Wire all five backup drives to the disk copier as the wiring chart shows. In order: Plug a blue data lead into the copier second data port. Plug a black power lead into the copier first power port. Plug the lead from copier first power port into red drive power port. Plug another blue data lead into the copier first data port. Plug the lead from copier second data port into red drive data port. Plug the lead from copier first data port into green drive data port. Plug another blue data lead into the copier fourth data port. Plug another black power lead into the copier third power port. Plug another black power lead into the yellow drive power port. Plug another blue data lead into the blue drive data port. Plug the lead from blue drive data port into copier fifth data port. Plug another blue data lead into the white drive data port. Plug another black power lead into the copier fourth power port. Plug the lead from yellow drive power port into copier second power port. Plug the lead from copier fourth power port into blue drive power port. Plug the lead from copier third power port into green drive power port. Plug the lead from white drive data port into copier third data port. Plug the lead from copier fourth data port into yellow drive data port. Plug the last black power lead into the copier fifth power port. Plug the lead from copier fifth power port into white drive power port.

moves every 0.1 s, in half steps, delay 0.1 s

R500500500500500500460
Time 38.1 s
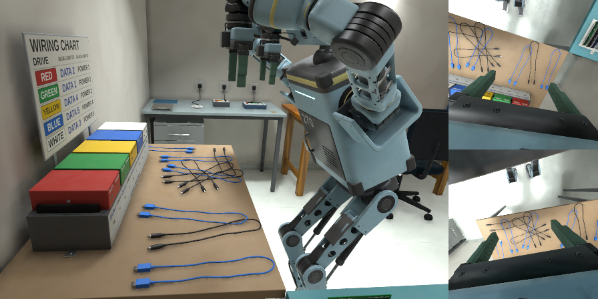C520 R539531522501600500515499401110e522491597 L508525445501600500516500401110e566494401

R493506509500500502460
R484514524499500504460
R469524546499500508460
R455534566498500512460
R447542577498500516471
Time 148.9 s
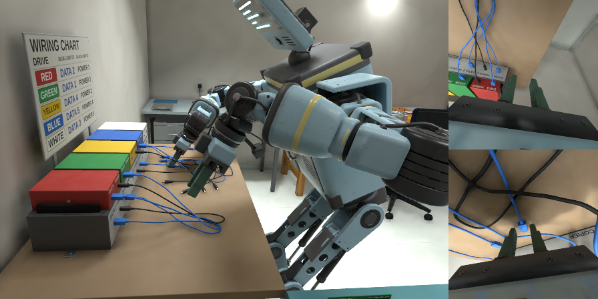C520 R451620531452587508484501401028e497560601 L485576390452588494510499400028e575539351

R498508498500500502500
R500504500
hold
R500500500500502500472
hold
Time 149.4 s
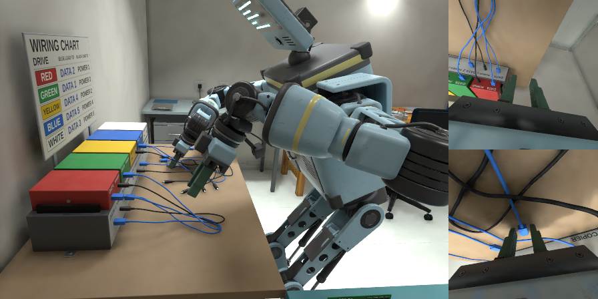C520 R450622531451587508484501401028e496560601 L485576390452588494510499400028e575539351

hold
hold
R502500500
R512490497
R526478497
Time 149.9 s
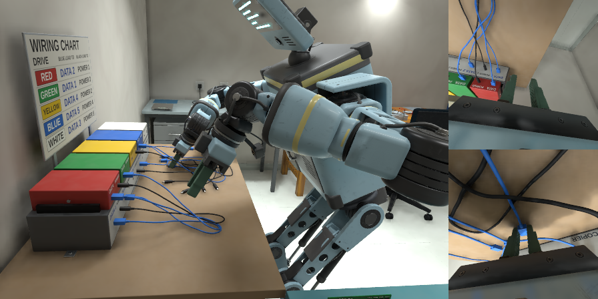C520 R450622531451587509483501401016e496560600 L485576390452588494510499400028e575539351

R537456496
R543438494
R543428494e494466503
R537428496500498498500e494462503
R505436507500492498500e503464514
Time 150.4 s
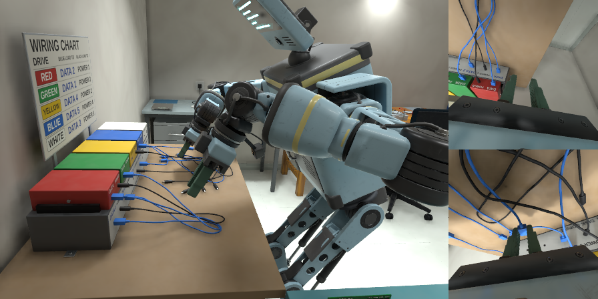C520 R461607529451587508483500401016e496555602 L485576390452588494510499400028e575539351

R468450517500486500500e512470525
R435472528500482500500e515474528
R414492532500480500500
R410522533500480500500
R417544530500482502500
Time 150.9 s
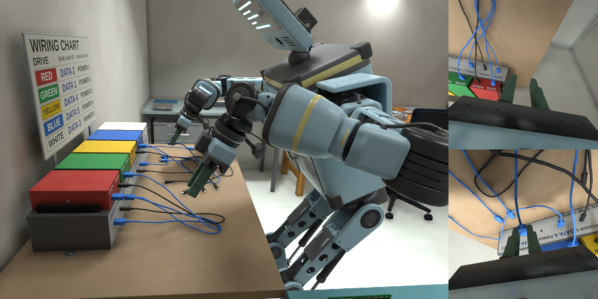C520 R447599535451587501498500400016e499548608 L485576390452588494510499400028e575539351

R429554523500484502500
R442548514500488502500
R453534505
R462520498500498500500e488502483
R478508498
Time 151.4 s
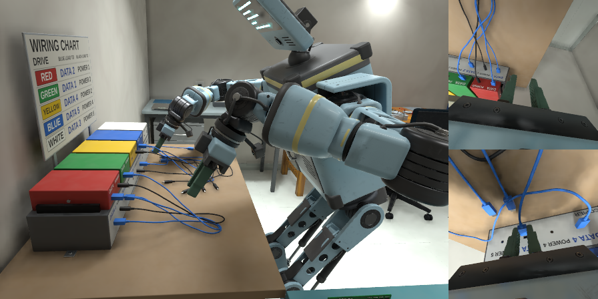C520 R430610540451587496509500400016e499553608 L485576390452588494510499400028e575539351

hold
hold
hold
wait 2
R496500500
R492502499
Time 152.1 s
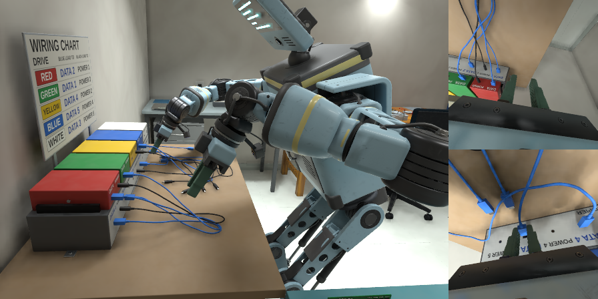C520 R429611540451587496509500400016e498552607 L485576390452588494510499400028e575539351

R488502499
R488500501
R490498499
R490500499
R488500499
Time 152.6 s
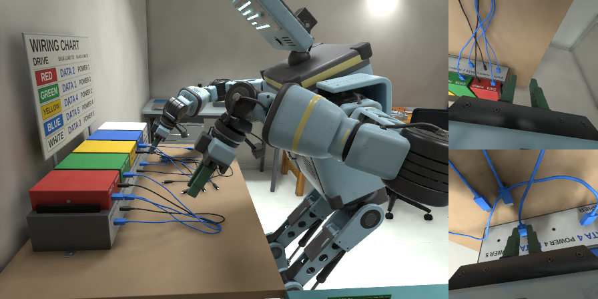C520 R426611540451587496509500400016e497552605 L485576390452588494510499400028e575539351

R486500499
R484500498
R480500500
R478500500
R474500499
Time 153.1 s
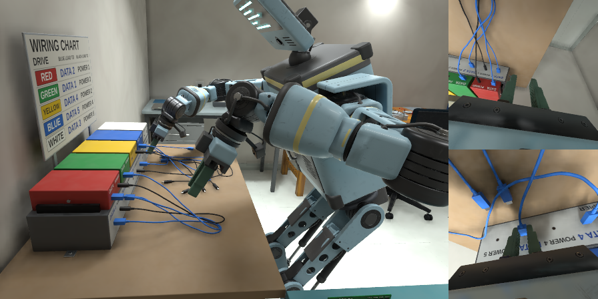C520 R425611539452588496509500400016e497552604 L486576390452587494510499400028e575539351

R474500499
R474500499
hold
hold
R486500501
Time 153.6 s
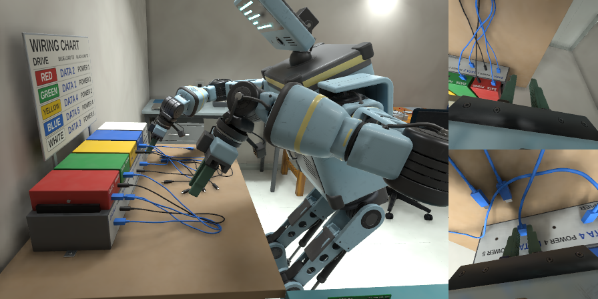C520 R424611539453588496509501400016e496552603 L486576390452587494510499400028e575539351

R496500500
R498500500
R498500500
hold
hold
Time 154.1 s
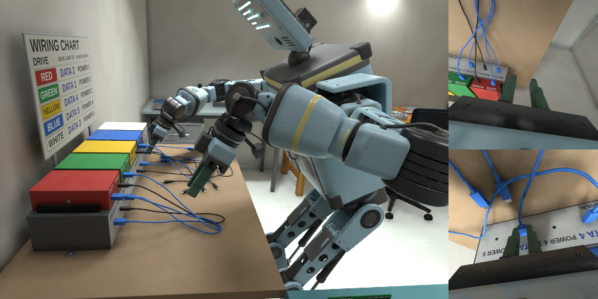C520 R424611539451587496509500400016e496553604 L485576390452588494510499400028e575539351

R498500500500500502512
hold
R500500500500500500500
hold
R502498500
R510486501
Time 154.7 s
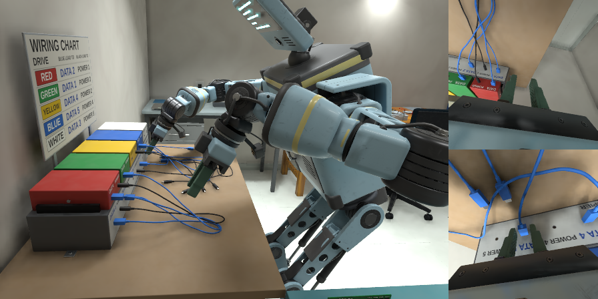C520 R424611539451587496509500400028e497553604 L485576390452588494510499400028e575539351

R524474502
R546464507500500500497e517478530
R565462513e524476539
R581468518e533480548
R591480519
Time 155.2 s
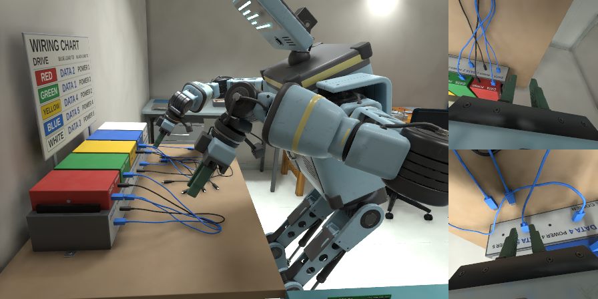C520 R433604541450587496509500400025e500549610 L485576390452588494510499400028e575539351

R591492519
R585502519
R565510515
R539512508500498500500
R520508504
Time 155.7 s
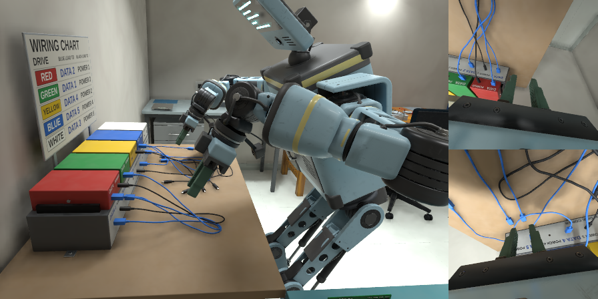C520 R455602546450587496509500400025e510548621 L485576390452588494510499400028e575539351

hold
R500500500
hold
hold
R490516499
R480532500
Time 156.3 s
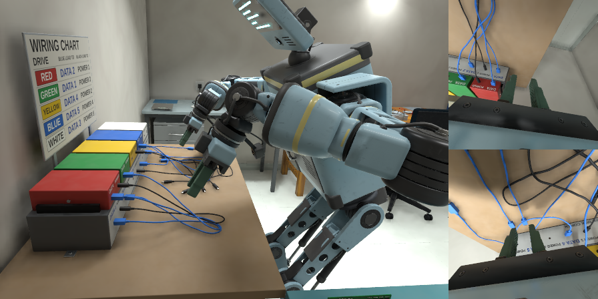C520 R458603546450587495510500400025e511549622 L485576390452588494510499400028e575539351

R468550499500498498500e489516487
R462558498e487516485
R468552499500498500500
R478538500500498500500
R488520499
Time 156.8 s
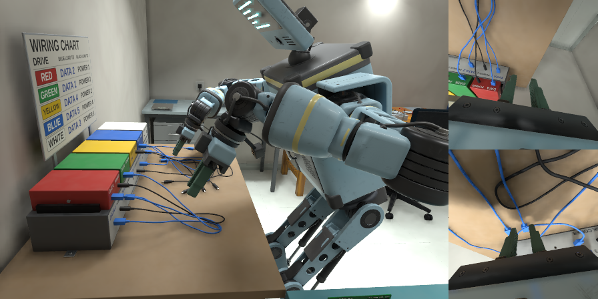C520 R450615546451587495511500401025e509553618 L485576390452588494510499400028e575539351

hold
hold
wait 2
R500502500
R500506500500498500500
R498508500
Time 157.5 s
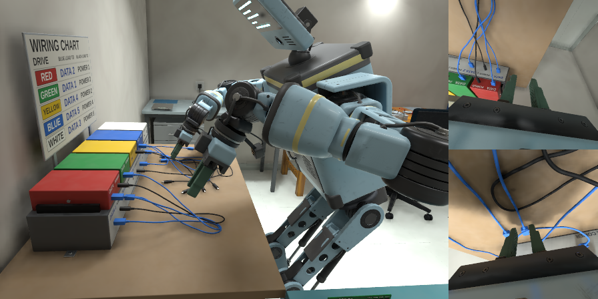C520 R448618546451587495511500401025e508554618 L485576390452588494510499400028e575539351

R498510500500498500500
R498510500
R498510500
R498510500
R498510500
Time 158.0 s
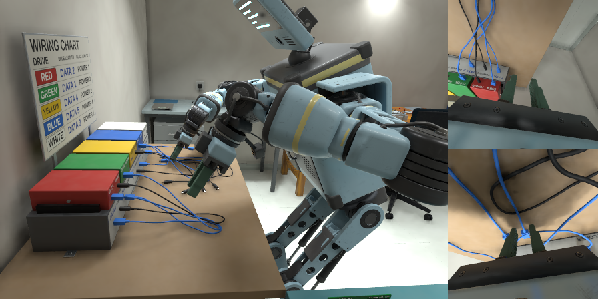C520 R448620546451587494513500401025e508556617 L485576390452588494510499400028e575539351

R498510500
R498510500
R500510500
R500512500
R500500500
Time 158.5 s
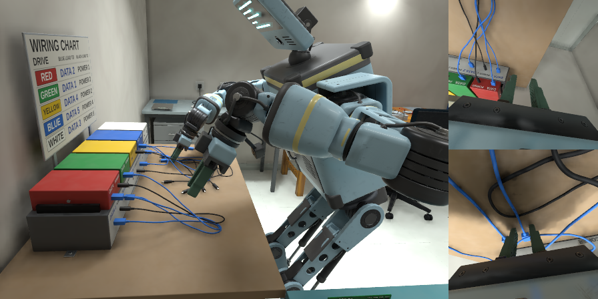C520 R447622546451587494513501401025e508557617 L485576390452588494510499400028e575539351

hold
hold
hold
hold
hold
R490500499
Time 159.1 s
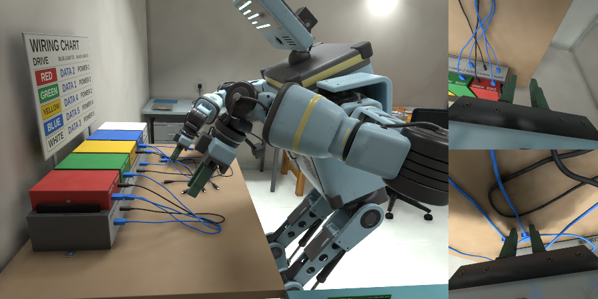C520 R448622546451587494513501401025e508557617 L485576390452588494510499400028e575539351

R480500498
R474500495498500502500
R474500497
R476502498
R478500498
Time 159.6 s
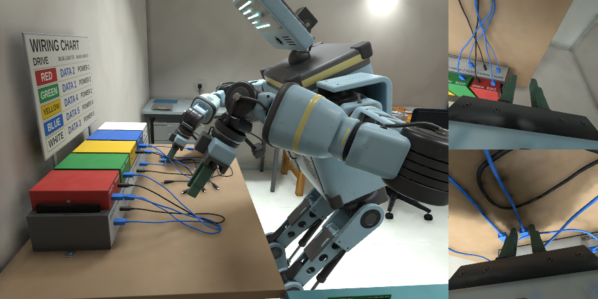C520 R442622545451587494513500401025e507557615 L485576390452588494510499400028e575539351

R486500499
hold
hold
R500500500
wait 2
R500500500500500500475
hold
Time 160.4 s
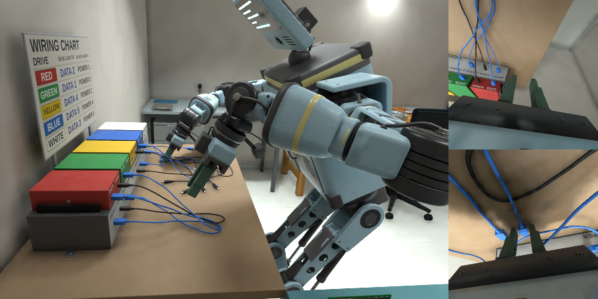C520 R440622545451587493513500401025e505557614 L485576390452588494510499400028e575539351

hold
hold
R510498501
R526496503502500500500
R540494506
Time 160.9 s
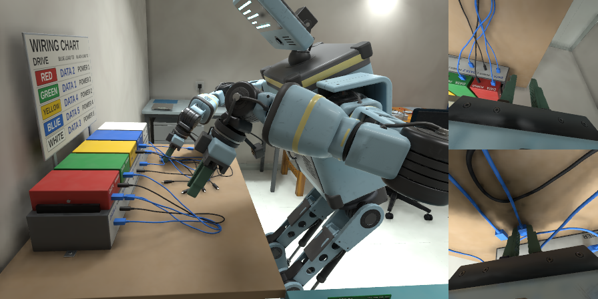C520 R441622545451587493513500401016e506557614 L485576390452588494510499400028e575539351

R550492507
R550476507e518484522
R546454505e516472524
R542436504
R540428504
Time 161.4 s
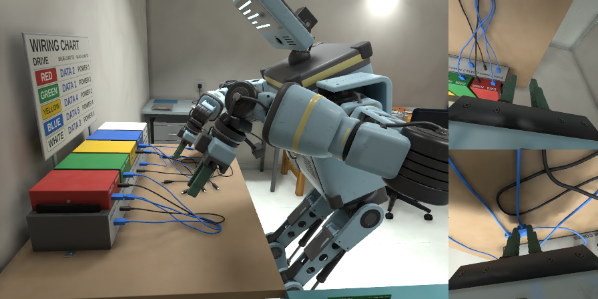C520 R453616547450587494513500401016e510554620 L485576390452588494510499400028e575539351

R512430499
R463440488500502498500
R426450478
R410456475502504500500e452478455
R414462477
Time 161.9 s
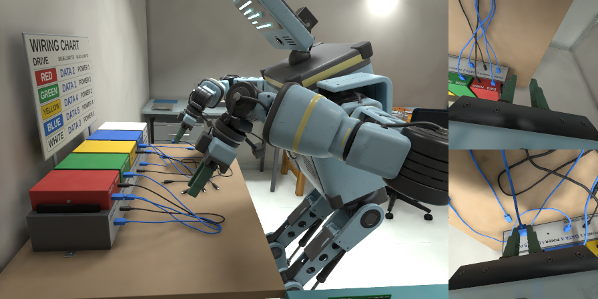C520 R449599545451587494512500401016e508548619 L485576390452588494510499400028e575539351

R425472482500502502500
R439484488
R452496493500502500500
R468502497
R486502499
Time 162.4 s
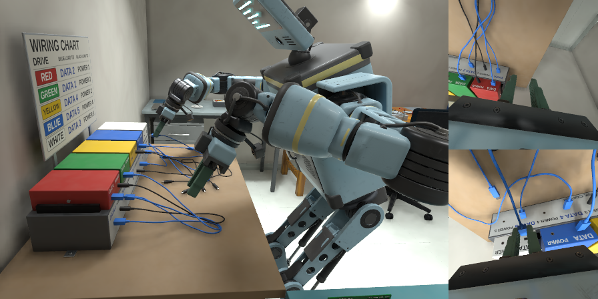C520 R431593540451587496509501400016e499545609 L485576390452588494510499400028e575539351

hold
hold
R500500500
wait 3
R498500500
R494500497
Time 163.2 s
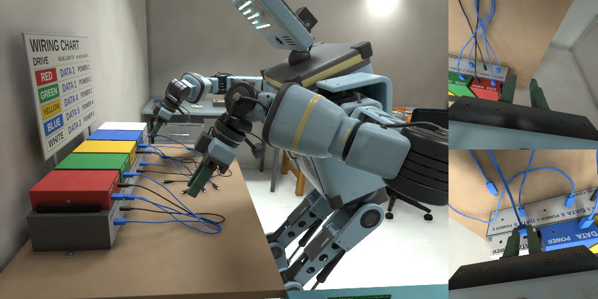C520 R429593540451587496509501400016e498545608 L485576390452588494510499400028e575539351

R490500497
R488500499
R488500499
R488500499
R490500499
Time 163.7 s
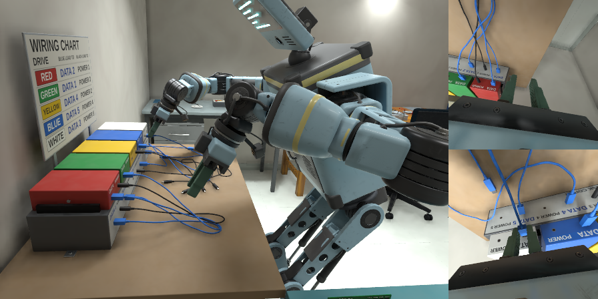C520 R426593540451587496509501400016e497546606 L485576390452588494510499400028e575539351

R488500499
R484500498
R482500498
R480500498
R478500498e496492496
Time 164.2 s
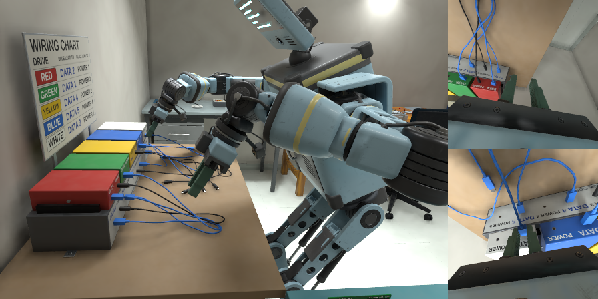C520 R425593539452588496509501400016e496546605 L486576390452588494510499400028e575539351

R478500498
R474500499
R472500499
R494504499500500500500
R494502499500500504500
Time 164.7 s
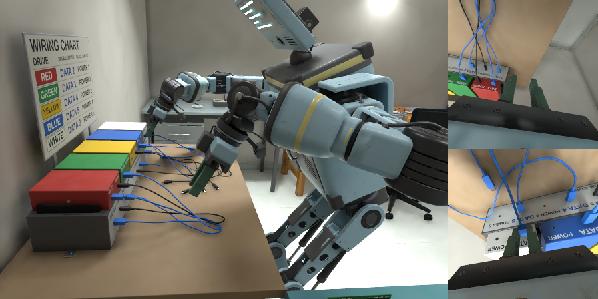C520 R424593539453588496510501400016e496545604 L486575390452587494510499400028e575539351

hold
hold
hold
hold
R498500500500500504500
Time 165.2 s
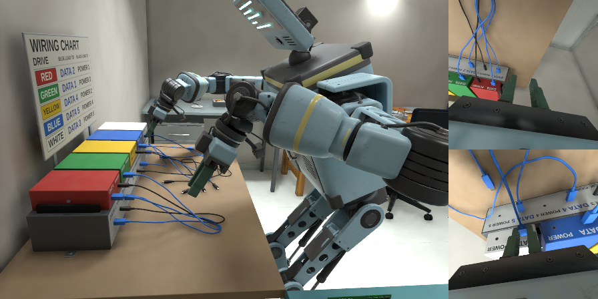C520 R424593539453588496509501400016e496545604 L485576390452588494510499400028e575539351

R502500500
hold
hold
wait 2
R504500500500500500512
hold
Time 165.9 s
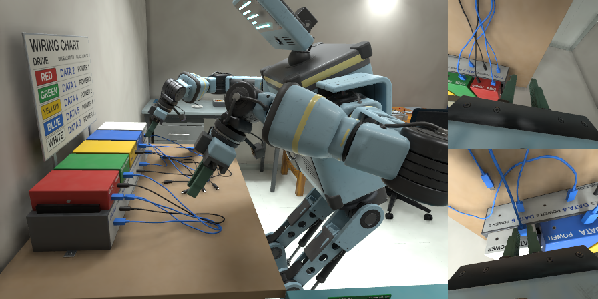C520 R424593539451587496509501400016e496545605 L485576390452588494510499400028e575539351

hold
R500500500
R504492500
R516480500500498500500
R537474494500488500495
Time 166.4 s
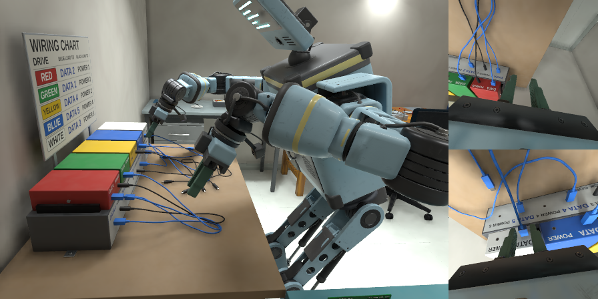C520 R425593539451587496509501400028e497545606 L485576390452588494510499400028e575539351

R556478480500470500500
R568490463498450500500
R573506453498436500500e523500530
R574518447500432500500
R574518445500430498500
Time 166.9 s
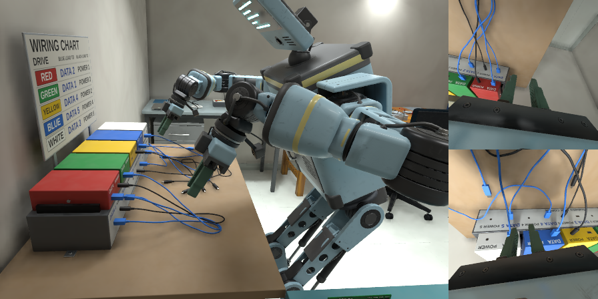C520 R440589532455587479543500409023e502544612 L485576390452588494510499400028e575539351

R576520445498428498500
R574520447498430498500
R574524447500430500500e495512491
R574526447500430500500e489510485
R574530447500432500500e484514478
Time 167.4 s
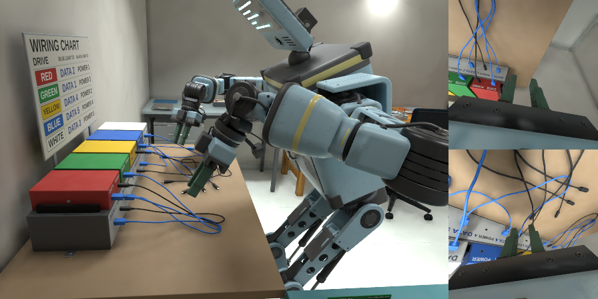C520 R460594518478587456589499454023e503547614 L485576390452588494510499400028e575539351

R571530449498432500500e481520472
R571532451498432498500e478522464
R569530451500432500500
R571532451500432500500
R571532451500432500500
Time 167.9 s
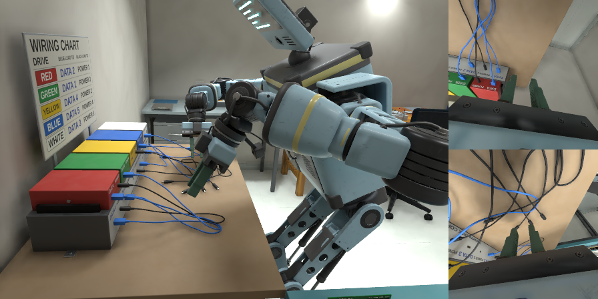C520 R480603503510587451599499517023e497552605 L485576390452588494510499400028e575539351

R563538452500442500500
R549546457500462500500
R533550467500480500500e488524461
R520542478
R511526487
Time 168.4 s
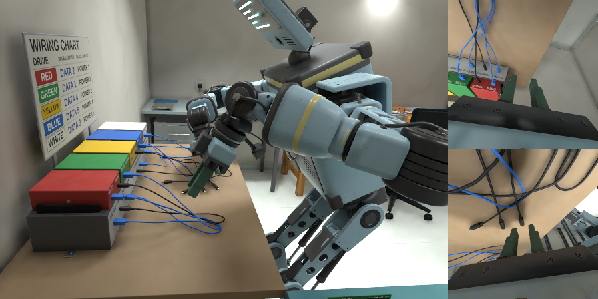C520 R495614491530586460582499558023e491560590 L485576390452588494510499400028e575539351

R505512494
hold
hold
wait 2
R498500500
R498502498500502500500
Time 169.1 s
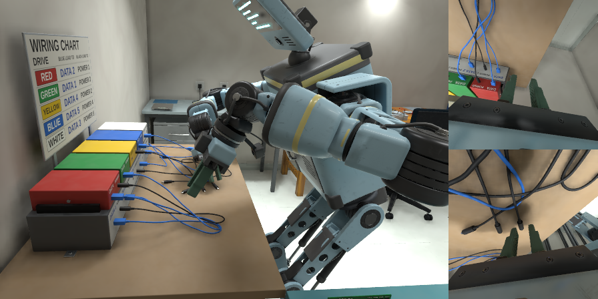C520 R497618490530587460581499558023e491561588 L485576390452588494510499400028e575539351

R498502498500504500500
R498502498500504500500
R498502500500504500500
R500502498500504500500
R500504498
